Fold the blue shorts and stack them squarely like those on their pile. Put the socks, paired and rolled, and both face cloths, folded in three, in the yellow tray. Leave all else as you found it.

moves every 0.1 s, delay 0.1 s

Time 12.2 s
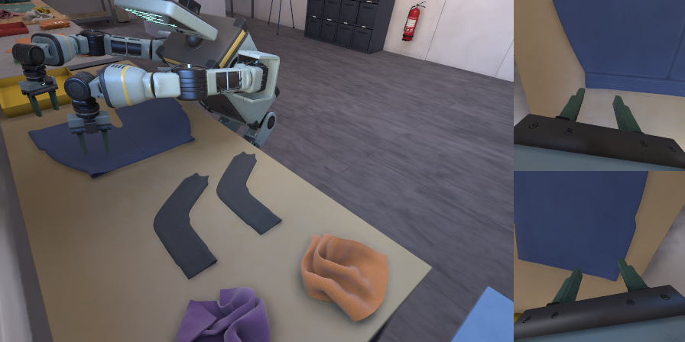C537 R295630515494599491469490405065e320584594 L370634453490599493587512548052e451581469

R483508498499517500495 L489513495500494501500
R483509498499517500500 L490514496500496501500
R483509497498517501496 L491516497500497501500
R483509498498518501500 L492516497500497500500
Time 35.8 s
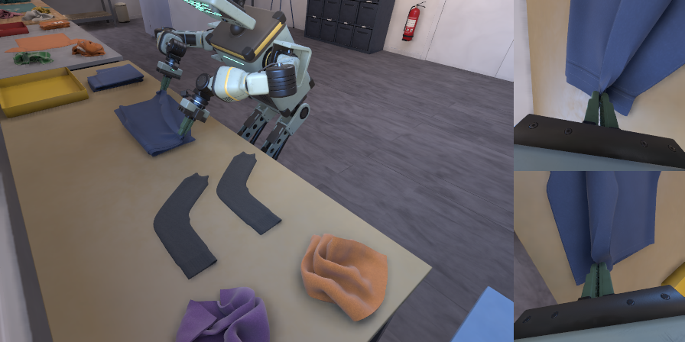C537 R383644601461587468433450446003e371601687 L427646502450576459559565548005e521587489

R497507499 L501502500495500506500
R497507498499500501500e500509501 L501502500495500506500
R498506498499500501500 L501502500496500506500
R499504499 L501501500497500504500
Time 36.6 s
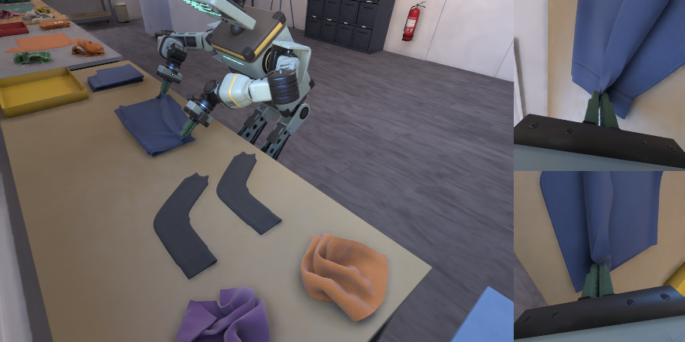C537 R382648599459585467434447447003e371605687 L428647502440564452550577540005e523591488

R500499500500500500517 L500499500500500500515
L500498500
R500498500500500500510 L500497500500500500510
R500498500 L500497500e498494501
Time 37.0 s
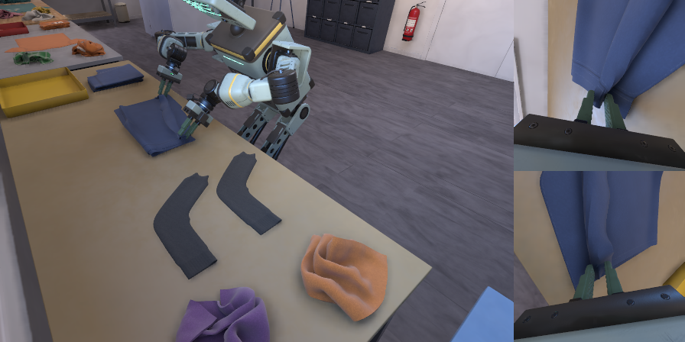C537 R382648599459585467434447447020e371604687 L428647502440564452550577540020e523591488

R500498500500500500507 L500497500500500500508e499495501
R501498501501500499500 L502497502
R503497503502500498508 L505498504500500500507
R505496503502500498500 L506497505
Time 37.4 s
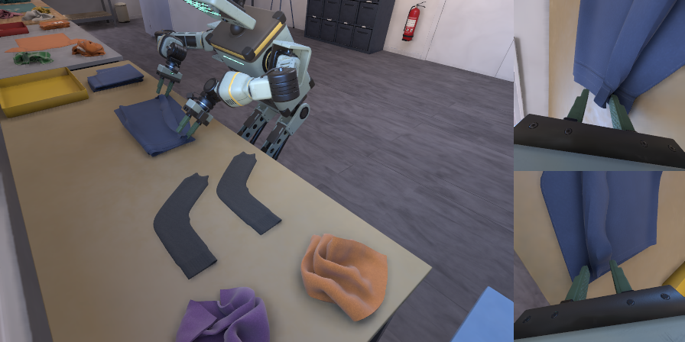C537 R382647600460585467433448446037e371604687 L428646502440564452550577540038e523590488

R504495503502500498500 L507496506501500499500
R503493502503498497500 L507494505503499497500
R502491502505496497500 L506492505504500495503
R501487501505495497500 L505489505505500493500
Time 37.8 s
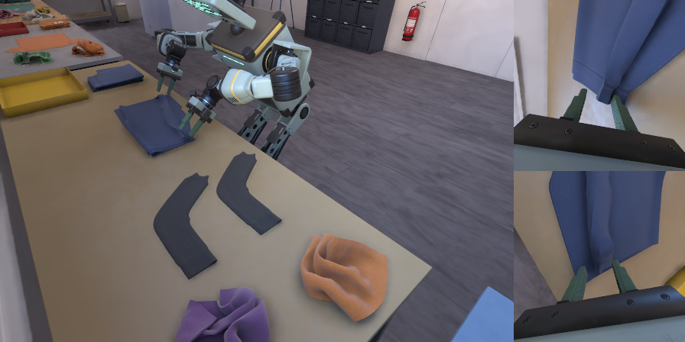C537 R384645601463588470432452444045e371602687 L431644504442566453551575542045e525588488

R501484500505494497504 L505486505506500493500
R500482500505495498500 L505482504506500493500
R500479500505495498504 L505479504505500493500e502481504
R500476500505495497500 L504476503505500493500
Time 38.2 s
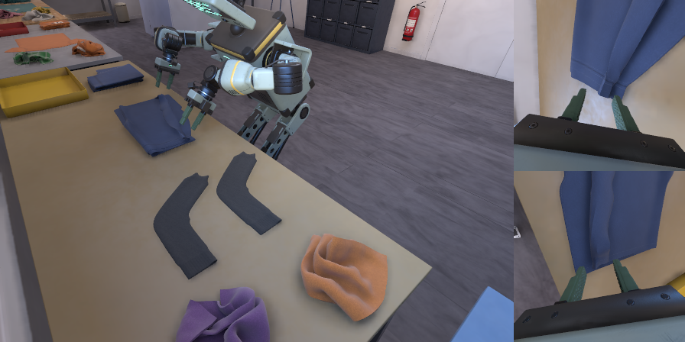C537 R384638601469591474436460435049e370598686 L433638506449575459559566547048e526583489

R500476500505495497500 L503476503505500494503
R500485500 L501485502504500496500
R500495500501499500500 L500495501
hold
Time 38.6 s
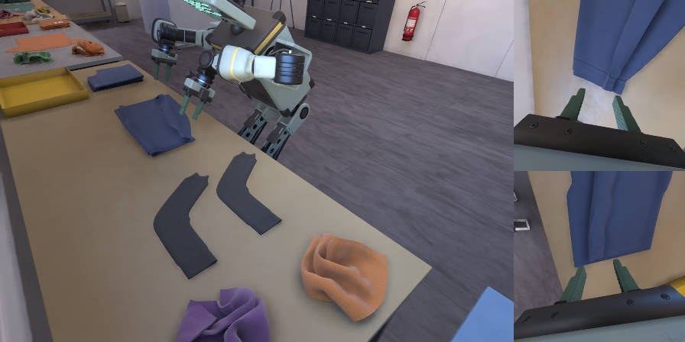C537 R384629601473594478439466429050e370594683 L435629507455581464563558551051e527577491

hold
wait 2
R498501492502495500506 L494501502499507497505
R497501485504489499511 L489501503499514494510
R496502483504487499500 L487502504499517492500
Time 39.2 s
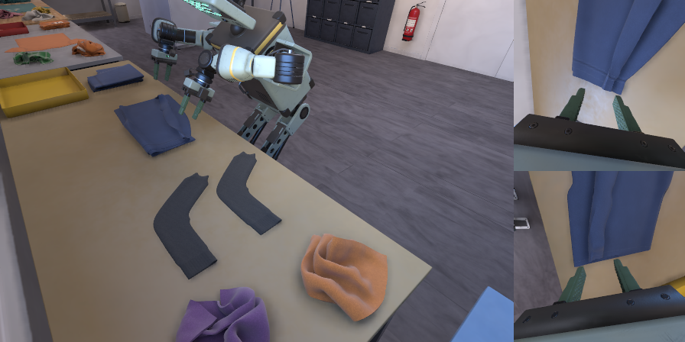C537 R384629600474594479441467426056e370594682 L434629508456583465567556548056e526577491

R497502484504487499506 L487502504499517492505
R497502485504488499500e499497487 L488502504499517492500e488496503
R497503486504488499505 L489503504498517492506
R497503486504487500500 L489503504498517493500
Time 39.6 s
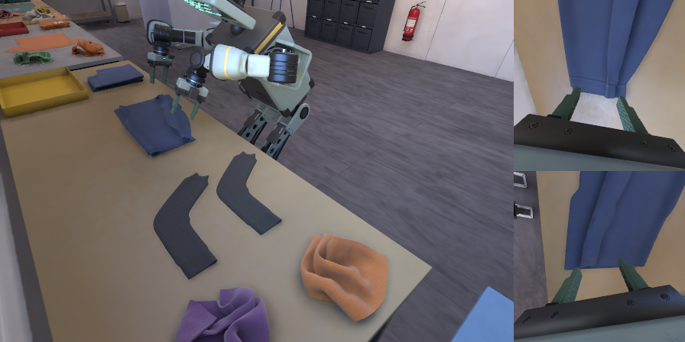C537 R383630593480596480456473414066e369594675 L428630509458588475583548528066e521576492

R497505486504487499506 L489504504499517493505
R498505487504488499500 L490505503499517492500
R498505488504488499505 L490505503499517492506
R498505488503487499500 L491505503499516493500
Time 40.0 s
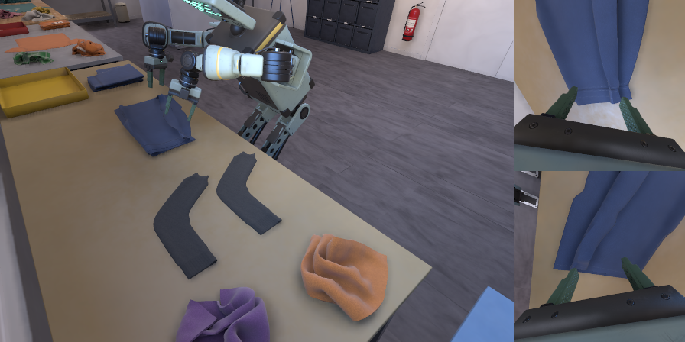C537 R381632587485597483473479406077e369594669 L423632511464592483593538504077e515576493

R497505488503487499506 L491505503499516493505
R497506489504488500500 L492505502498517492500e484498505
R498506490504488500505 L492506502498517492506
R499506490504487499500 L493506502499517492500
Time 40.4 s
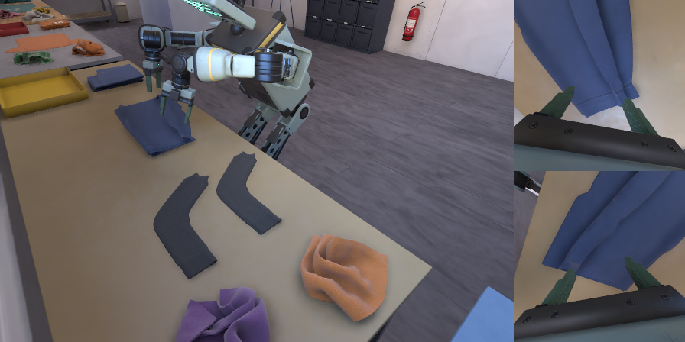C537 R380634582489598486492485402088e369595664 L419634512471595490594526479088e509576494

R499507491504487499505 L493507502499517492505
R498507491504488499500 L493506502498517492500
R498507492504488499506 L494507502498516493506
R498507493504487500500 L495507501499516493500
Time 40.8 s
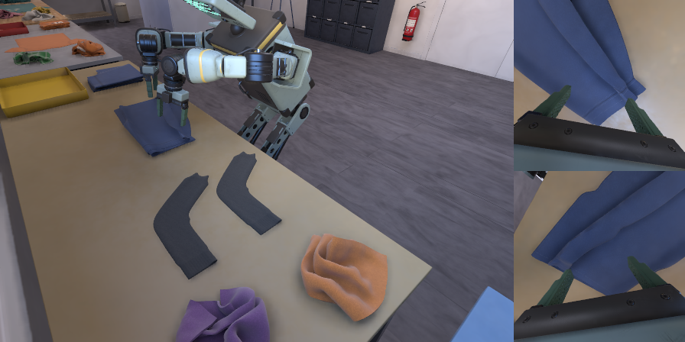C537 R380637578493599490511491401098e369596658 L416637513481598494588514455099e501578496

R499507493504487500505 L495506501499517492505
R499507494504488499500 L495507501499517492500
R499508494504488499500 L495507500498516493500
R499508494503491499500 L495508500499513495500
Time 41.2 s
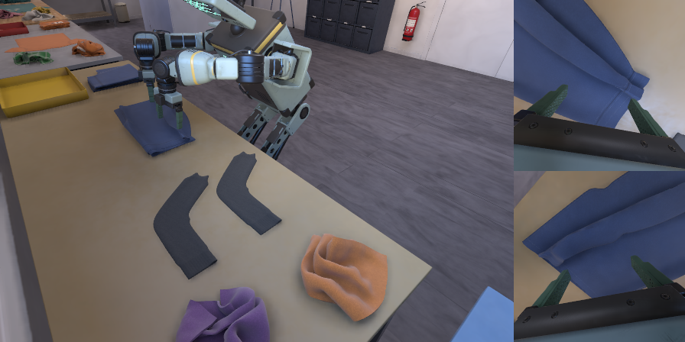C537 R379640575495600495530497405109e370597653 L414640513491600496575504434110e494580499

R499509495501494499500e501500494 L495509501501510497500
R499510495501496499500 L496510501501508498500e493504503
R499510495501496499500 L496511501501508498500e494504503
R499512496501495499500 L496512500501509498500e493505503
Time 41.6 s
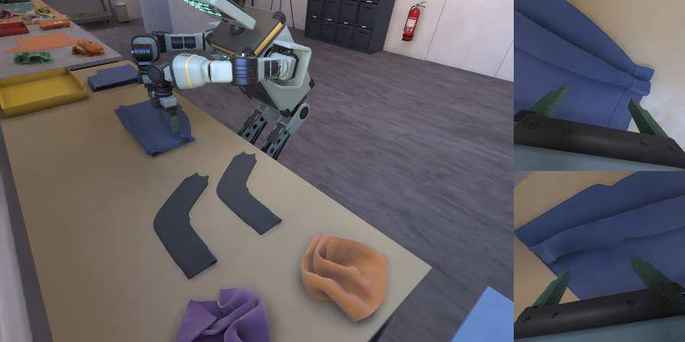C537 R379643573497600498539499408109e371598650 L412643513496600497564500423110e490582501

R500513497501495499500 L496514500501509498500
R500512496501496499500 L496514500501508498500
R500513497501496499500 L497514500501507498500
R499508499 L498508500501505499500
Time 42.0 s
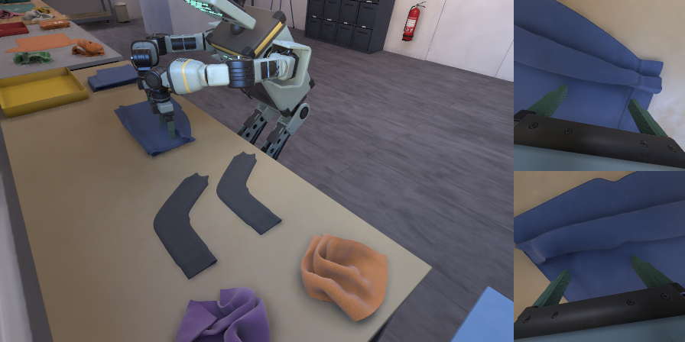C537 R379649571499600499546500411109e371601648 L410650513499600499552500415110e486585502

L499502500
R500500500500500500500
hold
R501500500 L501500500
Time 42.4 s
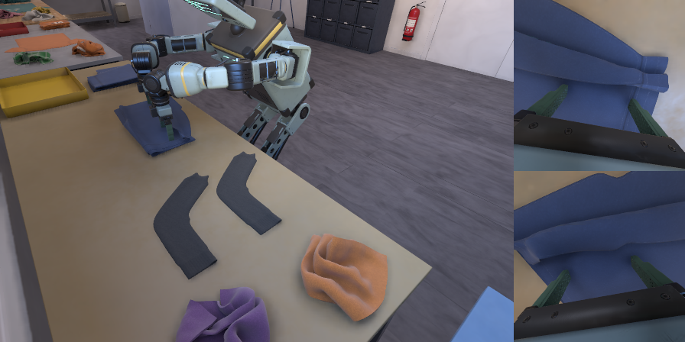C537 R379651570500600500548500412109e371602648 L410652513500600500548500412110e485587502

R505500503 L505500503
R510500506 L509500506
R512500508 L511500506
R512500508 L511500506
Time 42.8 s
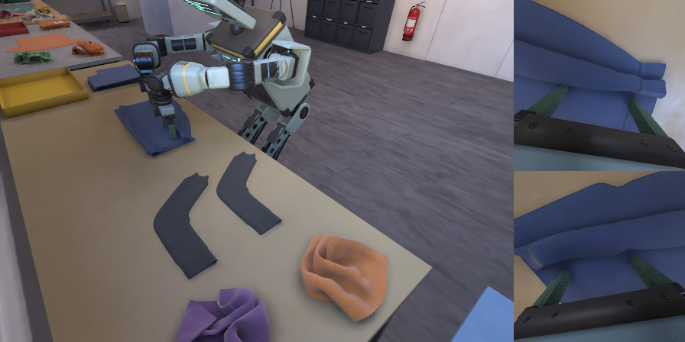C537 R381651572500600500548500412109e371602648 L413652515500600500548500412110e487586501

R512500507 L511500507
R512500507 L511500507
R513500507 L511500507
R513500507 L512500506
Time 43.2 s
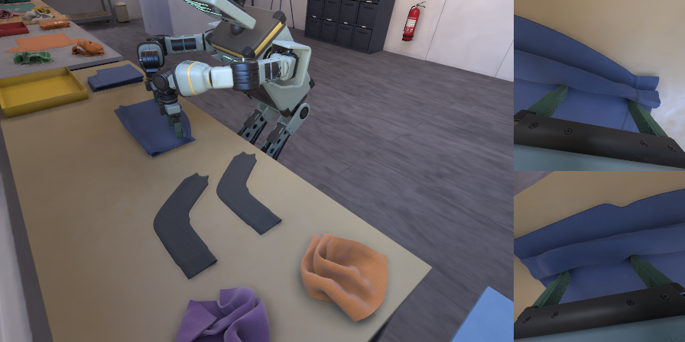C537 R386651575499600500548500412109e371602651 L417652518500600500548500412110e491586499

R512500508 L512500506
R512500508 L511500507
R512500507 L511500507
R513499507 L512500507
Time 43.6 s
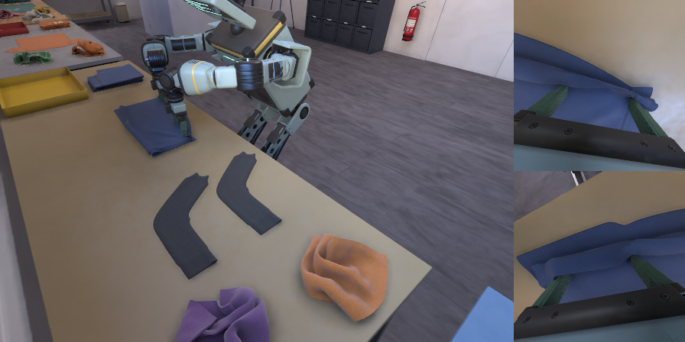C537 R392651579499600500548500412109e370603653 L422652521500600500548500412110e494585497

R513498507 L512499507
R512498508e499496504 L512498507
R512498508 L511498507e507495498
R512498507 L510498506e506493499
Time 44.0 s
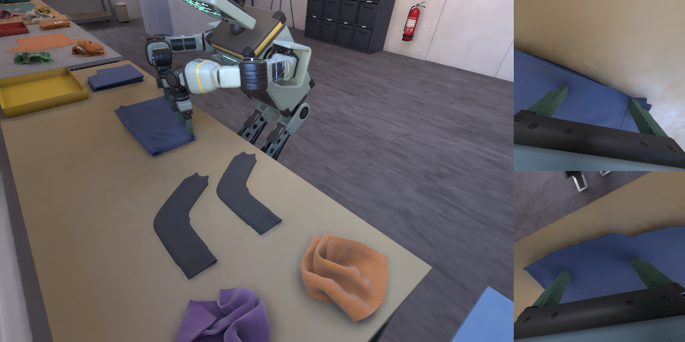C537 R397651582500600500548500412109e370602654 L427651524500600500548500412110e498584496

R508498504 L507498504e505495499
Le501498500
hold
hold
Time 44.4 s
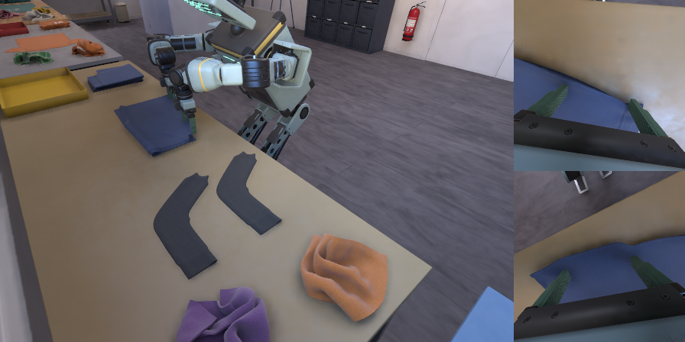C537 R400650584499600500548500412109e370602655 L430650526500600500548500412110e500582496

R500501500
R500500500500500500497 L500500500500500500497
R500496500 L499496499
R500489500500500500497 L498489498500500500496
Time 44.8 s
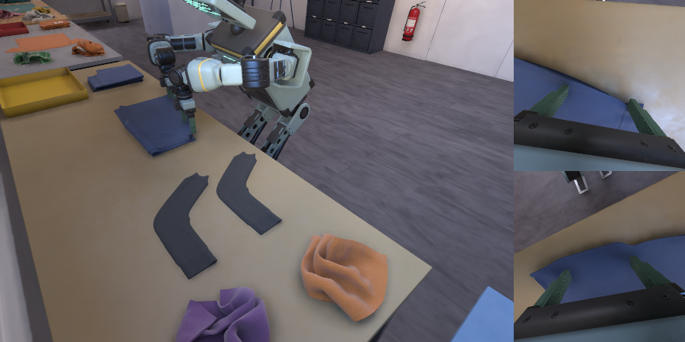C537 R400650584500600500548500412106e370602655 L430650526500600500548500412107e500582496

R500483500 L497483498
R500480500500500500497 L496480498500500500497
R500481500 L497480498
R500484500500500500494 L498484498500500500494
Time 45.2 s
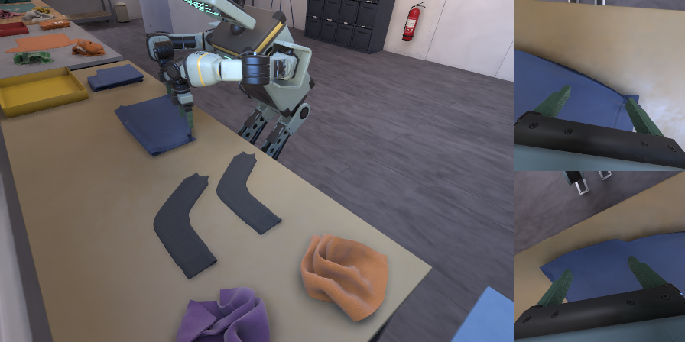C537 R400642583500600500548500412100e370599654 L428643525500600500548500412100e500580496

R502489498500497501500 L499489498501497500500
R504494496499493503493 L500494499502493500494
R508497492498490504500 L502496498503491500500
R514498488498490504494 L503497497503490500494
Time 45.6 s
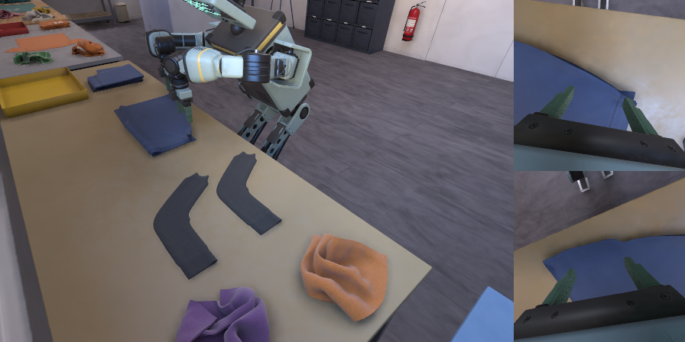C537 R401638582497600499554501416087e370596653 L428639524500600502554502416088e500578496

R520498483499490504500 L504498496503490500500
R523498480499490504494e508491473 L505498496503490500494
R527498477498489504500e510493470 L506498495504490500500
R530499476498489504494e514495465 L507498494504490500493
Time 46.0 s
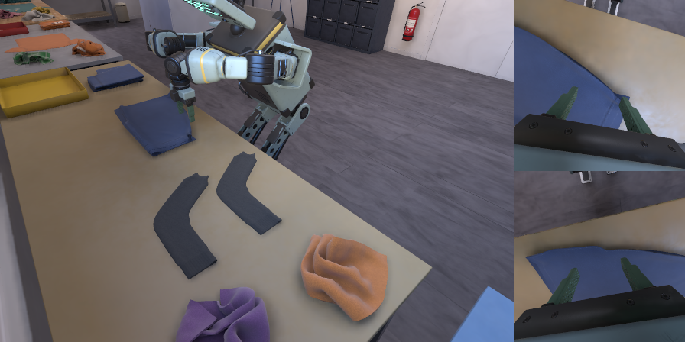C537 R410637575491600496567502425075e373594643 L430638522499600507566506425076e503579495

R532499474499490504500e516494464 L507498493503490499500
R534498472499490504494 L507499493503490499494
R534499472498490504500 L507499493503490500500
R534499472498490504494 L507499494503490500494
